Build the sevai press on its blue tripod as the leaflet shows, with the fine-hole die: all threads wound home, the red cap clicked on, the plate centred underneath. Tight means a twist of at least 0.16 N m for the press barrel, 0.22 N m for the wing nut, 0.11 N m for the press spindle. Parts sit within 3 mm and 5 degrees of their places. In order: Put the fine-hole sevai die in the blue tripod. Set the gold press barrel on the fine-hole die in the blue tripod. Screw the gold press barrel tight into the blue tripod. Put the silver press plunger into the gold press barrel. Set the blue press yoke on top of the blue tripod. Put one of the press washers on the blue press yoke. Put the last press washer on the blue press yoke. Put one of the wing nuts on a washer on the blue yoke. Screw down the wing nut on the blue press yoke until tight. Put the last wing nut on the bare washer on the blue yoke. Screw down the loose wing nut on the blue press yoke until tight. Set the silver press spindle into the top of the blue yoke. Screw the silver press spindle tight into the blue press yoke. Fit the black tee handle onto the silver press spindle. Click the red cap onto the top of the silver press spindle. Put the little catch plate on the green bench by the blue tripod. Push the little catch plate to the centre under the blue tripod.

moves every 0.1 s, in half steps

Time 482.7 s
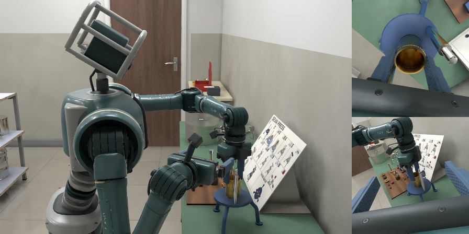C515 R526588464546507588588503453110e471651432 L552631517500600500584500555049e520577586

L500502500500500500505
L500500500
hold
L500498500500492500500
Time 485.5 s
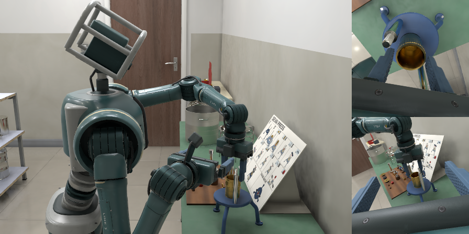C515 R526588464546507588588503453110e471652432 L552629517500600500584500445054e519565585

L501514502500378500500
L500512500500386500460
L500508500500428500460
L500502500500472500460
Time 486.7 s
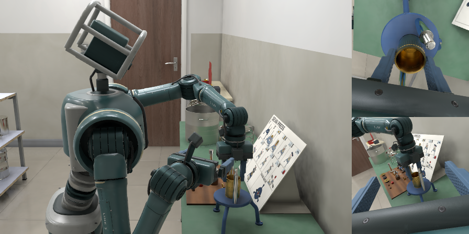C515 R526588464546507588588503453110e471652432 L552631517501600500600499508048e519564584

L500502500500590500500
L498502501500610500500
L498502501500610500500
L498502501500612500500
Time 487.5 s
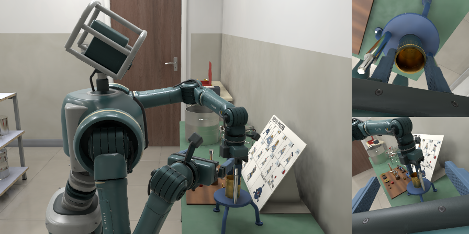C515 R526588464546507588588503453110e472652432 L552631517500600500515500401048e520569585

L498502501500612500500
L498502501500610500500
L498502501500610500500
L500502503502612499500
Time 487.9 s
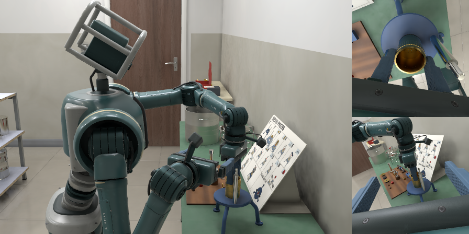C515 R526588464546507588588503453110e472652432 L552631517500600499439500421048e520571586

L500502503502612499500
L500502503502610499500
L500502503502610499500
L500502503502612499500
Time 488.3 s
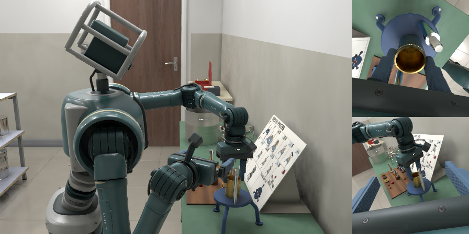C515 R526588464546507588588503453110e471652432 L552631517500600499401500488048e520573586

L500502503502612499500
L500502503502610499500
L500502503502610499500
L500502503500612500500
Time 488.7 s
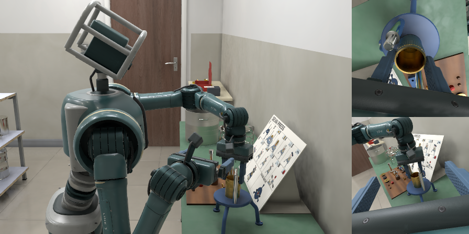C515 R526588464546507588588503453110e472652432 L552631517500600500422500563048e520574586

L500502503500612500500
L500502503500610500500
L500502503500606500500
L500502503500590500500
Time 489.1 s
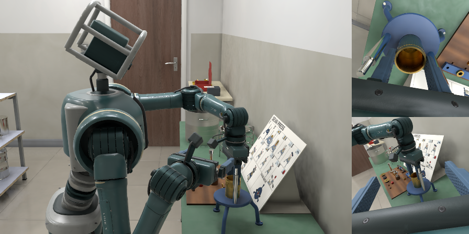C515 R526588464546507588588503453110e472652432 L552631517500600500490500600048e520576586

L500502503500572500500
L500502503500560500500
L500502503500558500500
L500502503500560500500
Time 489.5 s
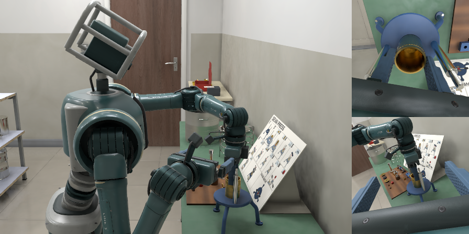C515 R526588464546507588588503453110e472652432 L552631517500600500536500593048e520576586

L500502503500558500500
L501500502500538500500
L501500502
hold
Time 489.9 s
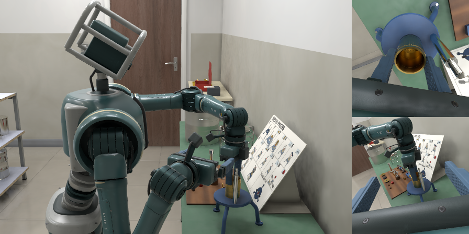C515 R526588464546507588588503453110e472652432 L552632517500600500559500581048e520577586

hold
L501500502500510500500
L501500502500516500500
hold
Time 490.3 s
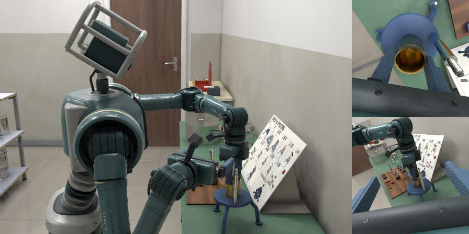C515 R526588464546507588588503453110e472652432 L552632517500600500563500578048e520577586

hold
L500500503500506500500
hold
hold
L500500500500500500500
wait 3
L500500500500500500514
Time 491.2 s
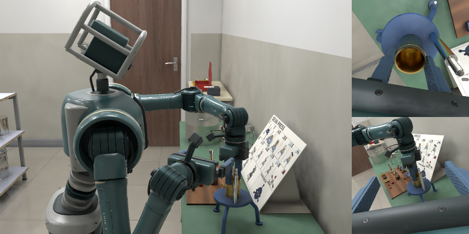C515 R526588464546507588588503453110e472652432 L552632517500600500564500577048e520577586

L500500500500500500506
hold
L500500500
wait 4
L500502500500504500500
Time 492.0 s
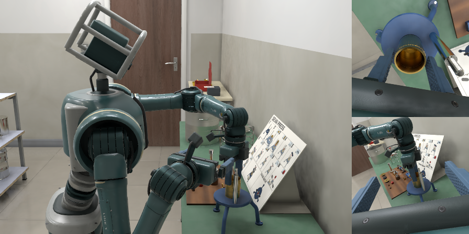C515 R526588464546507588588503453110e472652432 L552632517500600500564500577054e520577586

hold
hold
hold
L500476500
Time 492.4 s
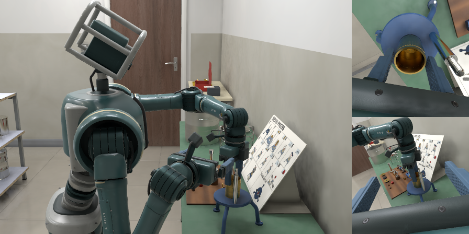C515 R526588464546507588588503453110e472652432 L552632517500600500565500576054e520577586

L500448503
L500420506502496499500
L499410511500488497484
L498414531499466493500
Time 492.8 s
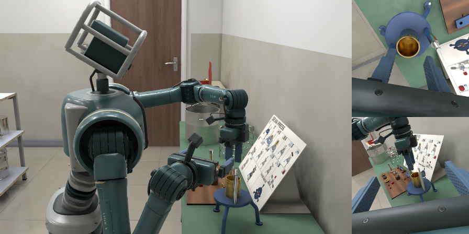C515 R526588464546507588588503453110e472652432 L552615519502600500560499580044e519569587

L496430554497444490500
L496456572495428485500
L495480578493420485500
L495494580490418485500
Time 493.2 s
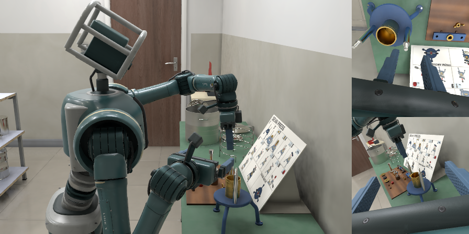C515 R526588464546507588588503453110e472652432 L551607534513599499511499599038e515563601

L494496582489418483500
L495496580486416483500
L495496580481416484500
L495500580480418486500
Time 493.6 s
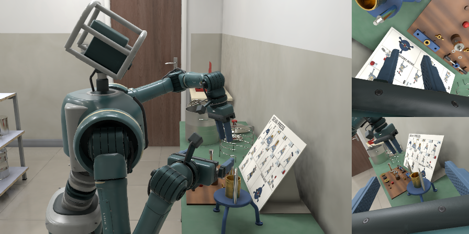C515 R526588464546507588588503453110e472652432 L550606551525597499453513587038e506563618

L494502582478420487500e446504570
L492506580477420488500
L492510580475420490500
L494516582472420489500
